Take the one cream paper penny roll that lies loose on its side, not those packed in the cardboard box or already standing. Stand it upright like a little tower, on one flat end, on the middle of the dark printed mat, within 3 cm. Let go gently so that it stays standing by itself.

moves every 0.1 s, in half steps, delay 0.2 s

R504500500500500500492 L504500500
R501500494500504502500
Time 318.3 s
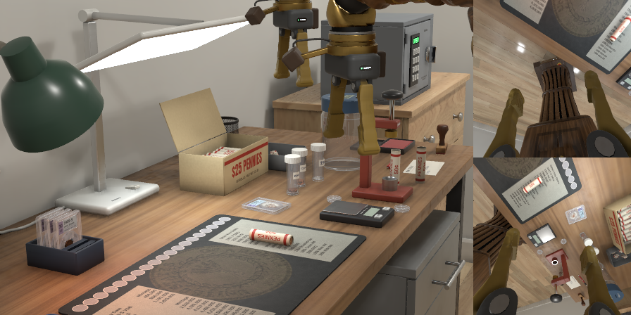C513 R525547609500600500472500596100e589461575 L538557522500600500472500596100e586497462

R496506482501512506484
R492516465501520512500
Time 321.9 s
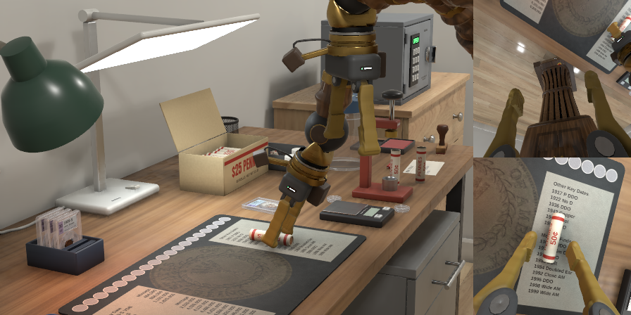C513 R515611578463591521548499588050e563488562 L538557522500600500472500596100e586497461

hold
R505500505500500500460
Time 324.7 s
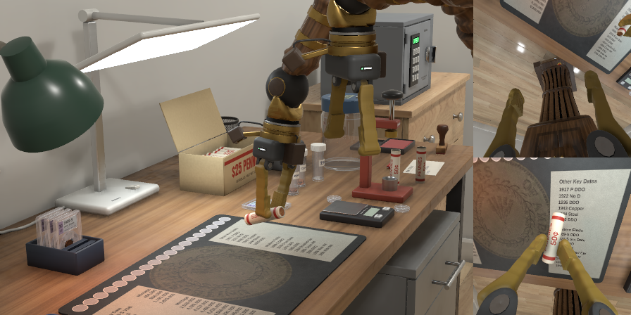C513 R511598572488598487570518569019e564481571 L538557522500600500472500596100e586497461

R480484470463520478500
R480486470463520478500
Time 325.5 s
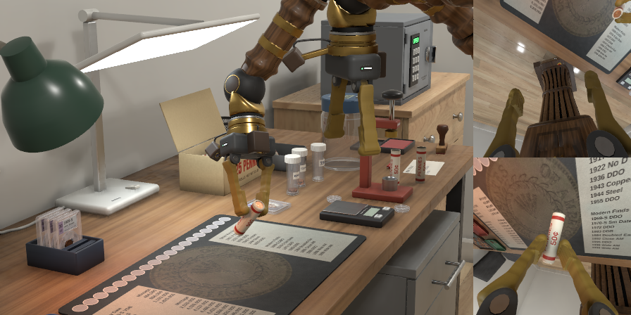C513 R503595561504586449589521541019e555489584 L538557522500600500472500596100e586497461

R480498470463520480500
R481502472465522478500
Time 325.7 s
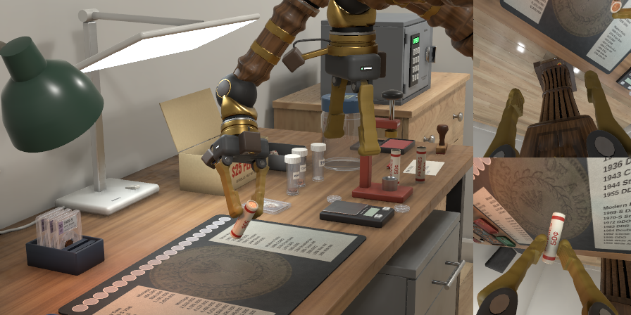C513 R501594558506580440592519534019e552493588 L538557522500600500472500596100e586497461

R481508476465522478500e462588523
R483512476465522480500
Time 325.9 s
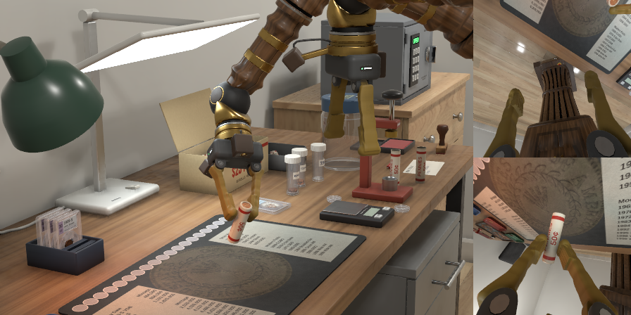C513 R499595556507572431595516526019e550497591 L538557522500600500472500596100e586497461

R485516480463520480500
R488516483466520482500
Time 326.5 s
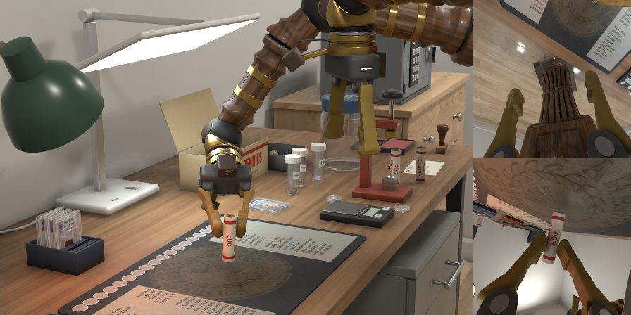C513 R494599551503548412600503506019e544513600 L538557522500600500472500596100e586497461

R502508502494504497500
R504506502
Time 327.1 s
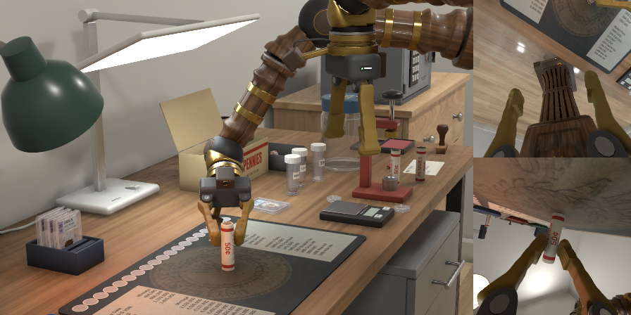C513 R494601550502542409600500502019e543518602 L538557522500600500472500596100e586497461

R504498502500500500500
hold
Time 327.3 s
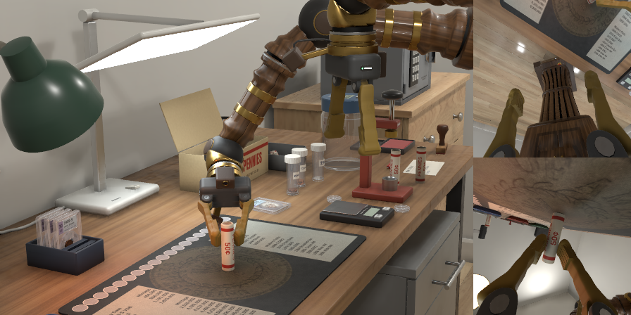C513 R494601550502542409600500502019e543518602 L538557522500600500472500596100e586497461

hold
hold
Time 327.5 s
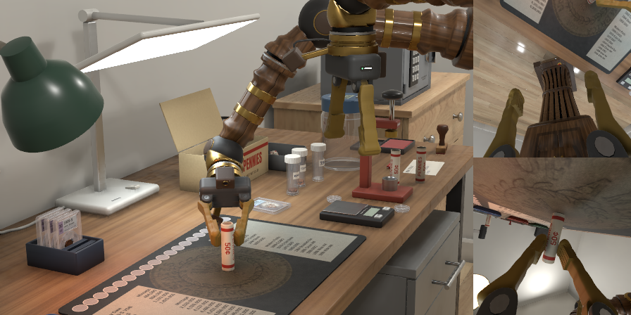C513 R494601550502542409600500502019e543518602 L538557522500600500472500596100e586497461

R506496501
hold
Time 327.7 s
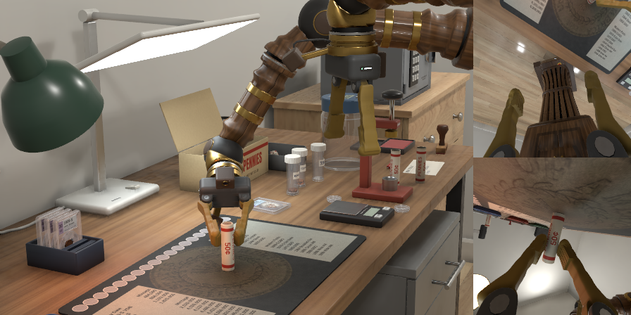C513 R494601550502542409600500502019e543518602 L538557522500600500472500596100e586497461

hold
hold
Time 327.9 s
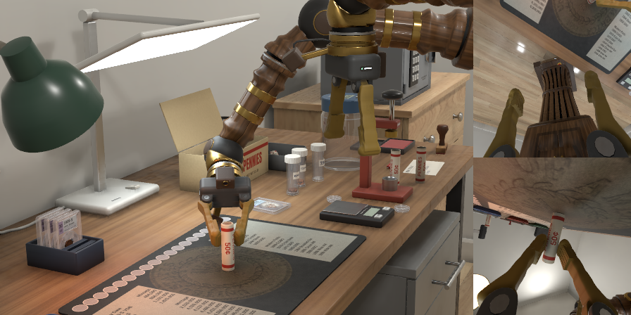C513 R494601550502542409600500502019e543518602 L538557522500600500472500596100e586497461

hold
R504498500500500500536
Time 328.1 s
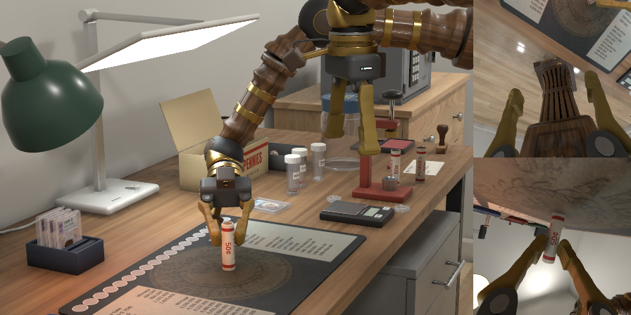C513 R494601550502542409600500502019e543517602 L538557522500600500472500596100e586497461

hold
hold
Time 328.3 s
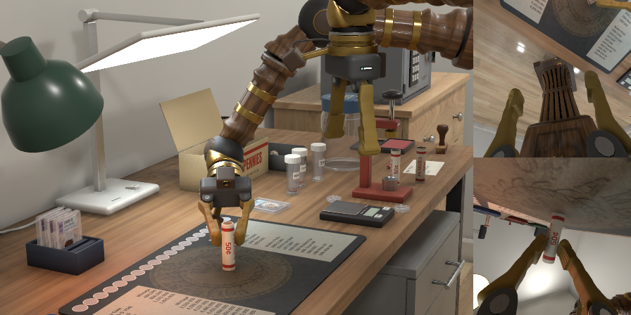C513 R494601550502542409600500502020e543517602 L538557522500600500472500596100e586497461

hold
hold
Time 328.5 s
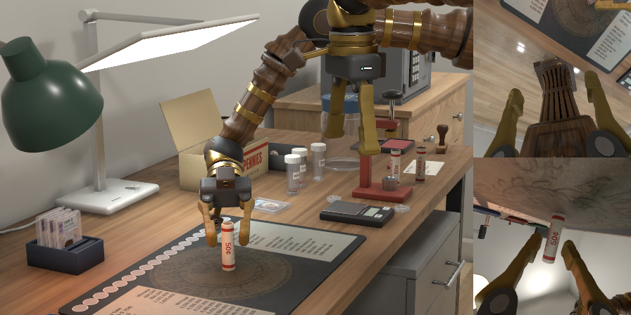C513 R494601550502542409600500502053e543518602 L538557522500600500472500596100e586497461

hold
R503492510
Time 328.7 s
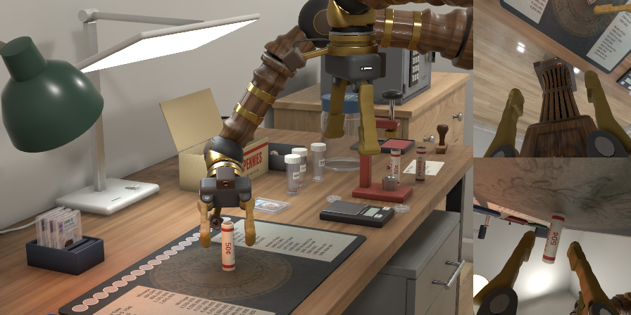C513 R494601550502542409600500502055e543518602 L538557522500600500472500596100e586497461

R503480524
R501462544502500502500
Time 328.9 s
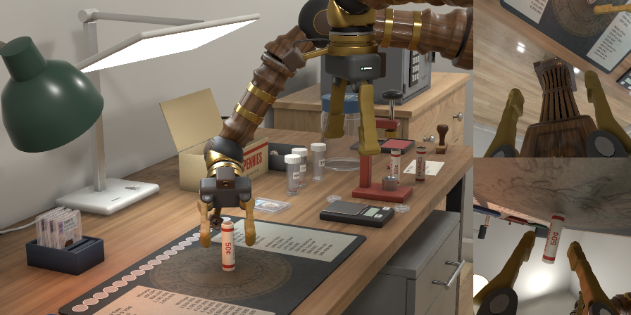C513 R494601550502542409600500502055e543518602 L538557522500600500472500596100e586497461

R502442562
R500432570
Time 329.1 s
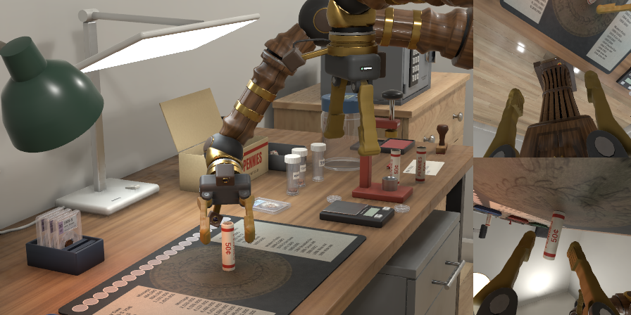C513 R494599553502542409600500502055e544516604 L538557522500600500472500596100e586497461

R502432570500500500500
R503444558
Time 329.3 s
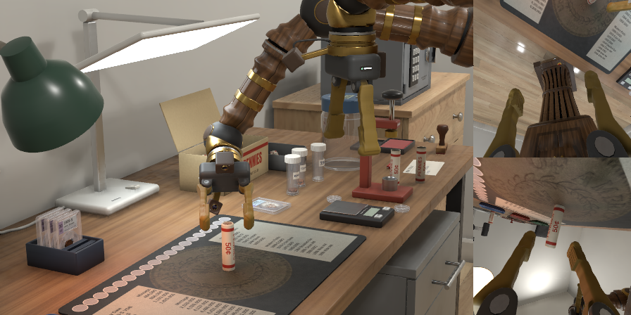C513 R493593559502543410600500502055e545511607 L538557522500600500472500596100e586497461

R503458542
R503474526
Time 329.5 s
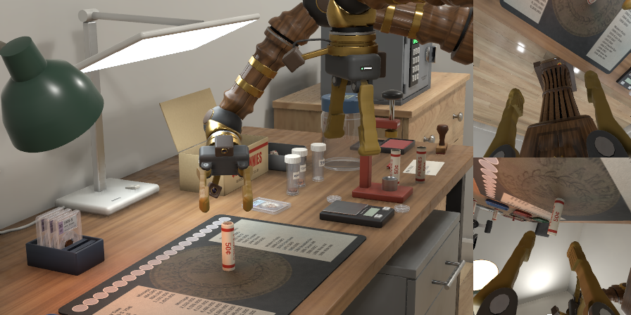C513 R493588565502542409600500502055e547508610 L538557522500600500472500596100e586497461

hold
R504492503
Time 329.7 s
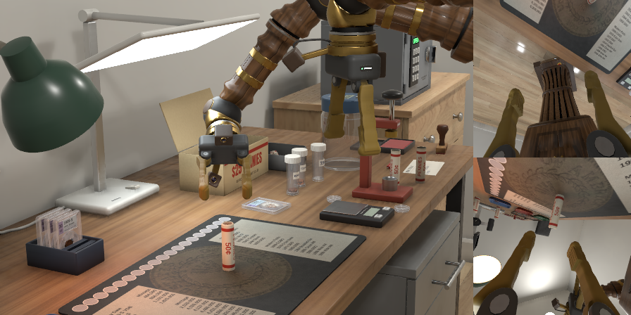C513 R493586567502543410600500502055e547507611 L538557522500600500472500596100e586497461

hold
hold
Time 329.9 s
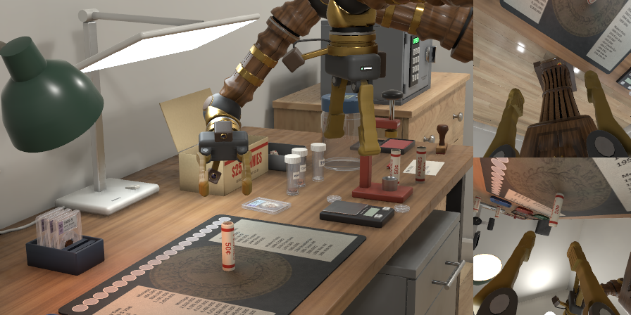C513 R493585568502542409600500502055e548506612 L538557522500600500472500596100e586497461

hold
hold
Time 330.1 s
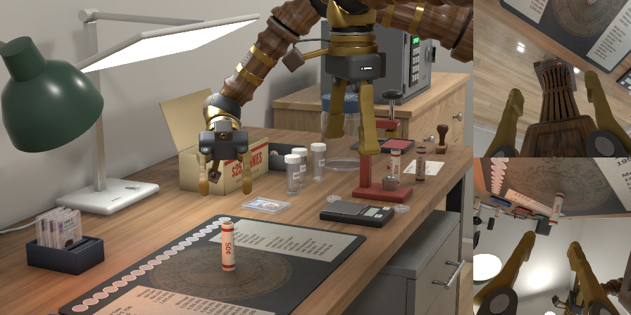C513 R493585568502542409600500502055e548506612 L538557522500600500472500596100e586497461

hold
R504498500
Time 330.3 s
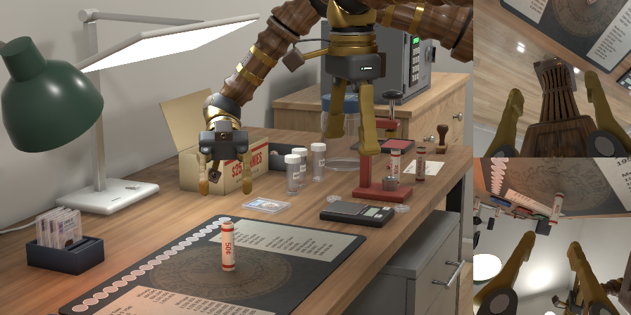C513 R493585568502542409600500502055e548506612 L538557522500600500472500596100e586497461

hold
hold
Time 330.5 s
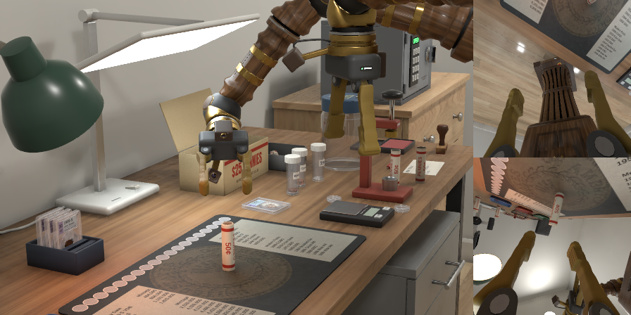C513 R493585568502542409600500502055e548506612 L538557522500600500472500596100e586497461

R504496500
hold
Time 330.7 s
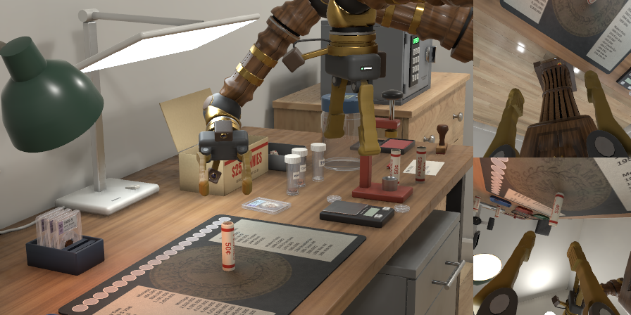C513 R493585568502542409600500502055e548506612 L538557522500600500472500596100e586497461

hold
hold
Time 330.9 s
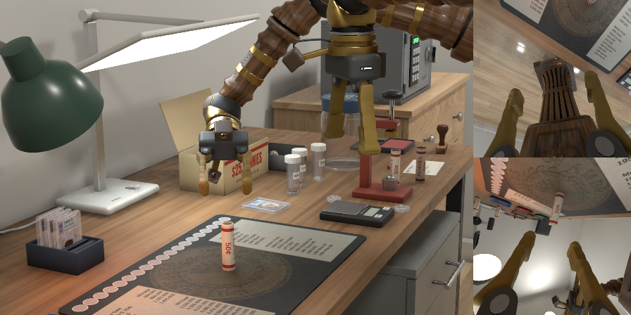C513 R493585568502542409600500502055e548506612 L538557522500600500472500596100e586497461

hold
hold
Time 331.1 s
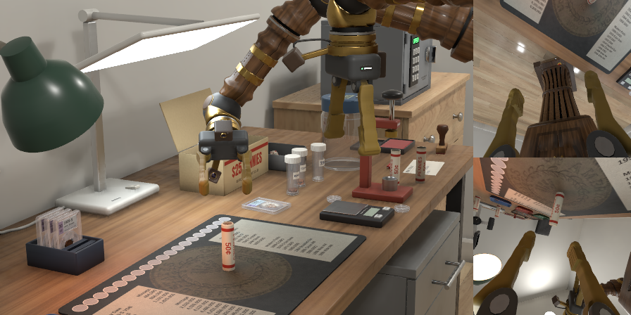C513 R493585568502542409600500502055e548505612 L538557522500600500472500596100e586497461

hold
hold
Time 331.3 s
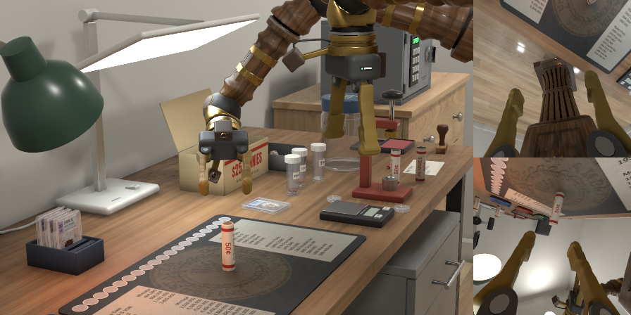C513 R493585568502542409600500502055e548505612 L538557522500600500472500596100e586497461

hold
hold
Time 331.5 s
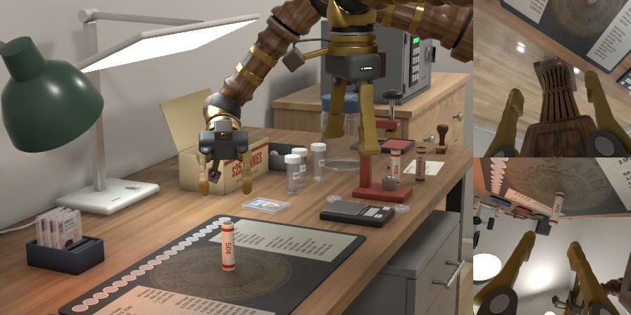C513 R493585568502542409600500502055e548505612 L538557522500600500472500596100e586497461

hold
hold
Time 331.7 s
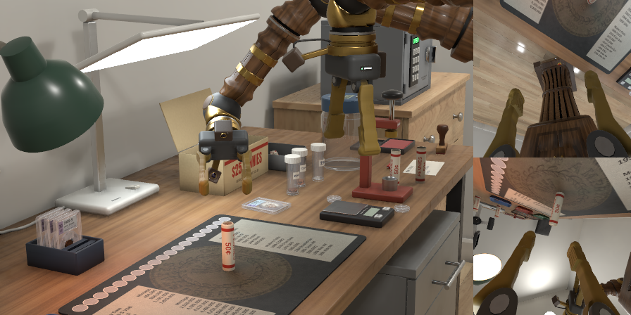C513 R493585568502542409600500502055e548505612 L538557522500600500472500596100e586497461

hold
hold
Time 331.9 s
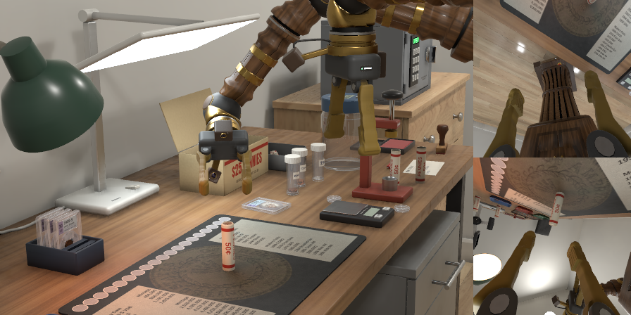C513 R493585568502542409600500502055e548505612 L538557522500600500472500596100e586497461

done
